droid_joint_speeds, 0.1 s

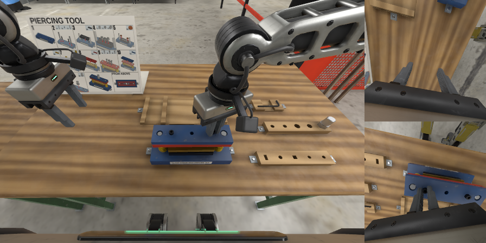R joints 110 32 -104 125 -78 78 -114, 318 -82 989, 0 0 -100, -40 91 0, 12. L joints 115 71 -108 122 -80 91 -40, 358 290 1013, 0 0 -100, -100 0 0, 62. Torso joints 418. Base. Head 0 52. Camera 115 0 1284, 62 0 -79, 0 -100 0

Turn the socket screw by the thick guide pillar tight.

[0.06, -0.01, -0.06, 0.00, 0.03, -0.06, 1.96, 1.00, 0.00, 0.00, 0.00, 0.00, 0.00, 0.00, 0.00, 0.44, 0.000, 0.000, 0.000, 0.00, 0.00, 0.00]
